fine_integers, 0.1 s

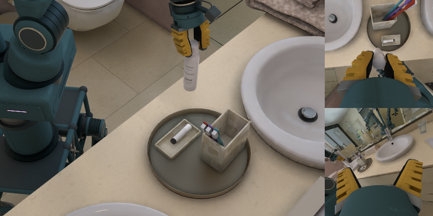R 411 -54 255, 35 93 -7, 84 -35 -41, 87. L 115 569 256, 27 21 -94, 62 -78 0, 22. Camera 883 582 998, -61 -7 -79, -11 99 -1
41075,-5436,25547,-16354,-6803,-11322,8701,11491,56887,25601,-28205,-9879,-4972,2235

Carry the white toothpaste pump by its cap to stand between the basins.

41076,-5428,25543,-16357,-6802,-11323,8699,9241,54411,21806,-28322,-9637,-4983,722
